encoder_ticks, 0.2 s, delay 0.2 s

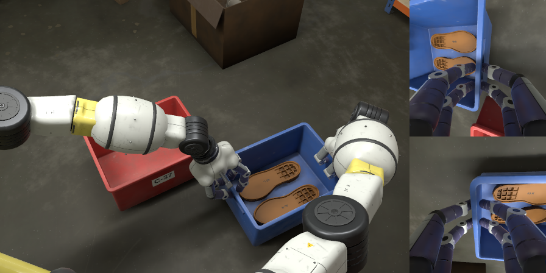R joints 99 31 -110 28 -67 61 39, 1055 -633 153, 18 6 -98, -70 71 -9, 9, tips 29 -19 234, 29 16 235, -29 16 235, -29 -16 235. L joints 103 -15 -114 52 95 -49 26, 849 -303 165, 19 -30 -94, -69 64 -34, 11, tips 29 19 235, 29 -18 235, -29 -18 235, -29 17 235. Torso joints 97. Camera 184 -454 1340, 57 21 -80, 33 -95 -1
3180,2398,799,2369,1286,2747,2487,9,29,-19,234,29,16,235,-29,16,235,-29,-16,235,3219,1874,751,2641,3134,1494,2339,11,29,19,235,29,-18,235,-29,-18,235,-29,17,235,97

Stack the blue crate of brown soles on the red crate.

3179,2398,799,2369,1286,2747,2487,2,30,-12,235,29,15,235,-29,15,235,-29,-10,235,3219,1874,751,2641,3134,1494,2338,0,29,14,235,29,-10,235,-29,-10,235,-29,16,234,97
